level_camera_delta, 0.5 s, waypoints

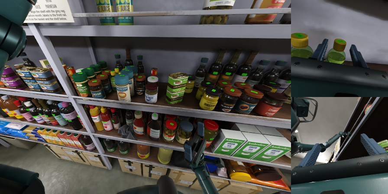R 183 325 213, -28 -96 7, 67 -14 73, 105. L -101 -209 577, 30 0 96, 95 -1 -30, 58. Base. Head 10 35. Camera 1439, 0 57 82, 100 0 0

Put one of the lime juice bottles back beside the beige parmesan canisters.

R500500500 L506499514501501500500 B500500500
